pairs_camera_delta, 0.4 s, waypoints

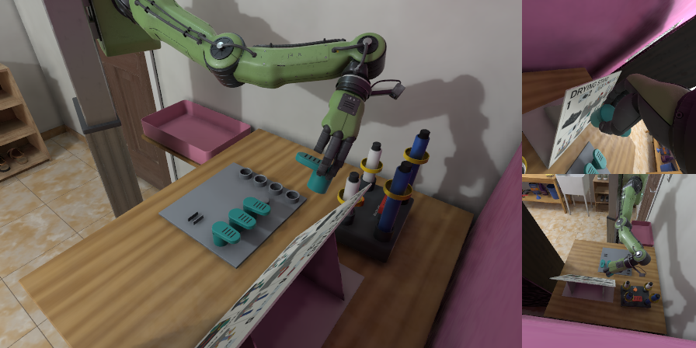R 127 -15 630, -32 81 49, -26 42 -87, 34, tips 15 22 124, 23 71 125, 6 71 125, -10 43 56. Base. Camera 662, 0 -79 -61

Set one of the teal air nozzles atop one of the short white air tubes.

position x=+77 y=-44 z=+56 rotation rx=+11.0 ry=+16.3 rz=-11.0 grip=-14 thumb thumb_x=+1 thumb_y=+20 thumb_z=-5 index index_x=-1 index_y=-10 index_z=-2 middle middle_x=+0 middle_y=-10 middle_z=-3 ring ring_x=+0 ring_y=+0 ring_z=+0 | base forward=+0 left=+0 turn_left=+0.0
